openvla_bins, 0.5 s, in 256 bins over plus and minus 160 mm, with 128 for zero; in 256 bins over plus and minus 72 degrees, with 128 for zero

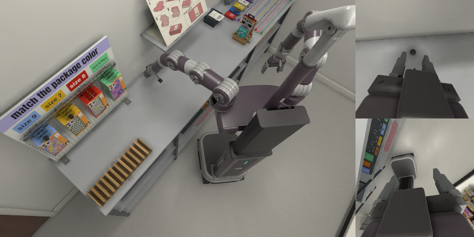R 619 -319 1503, -2 42 91, 99 -8 6, 94. L -216 -330 1668, -31 -2 95, 81 -52 25, 44. Base. Camera 1435, 2 -42 -91

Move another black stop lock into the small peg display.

128 128 128 128 128 128 255 120 128 144 128 128 128 120 128 128 128
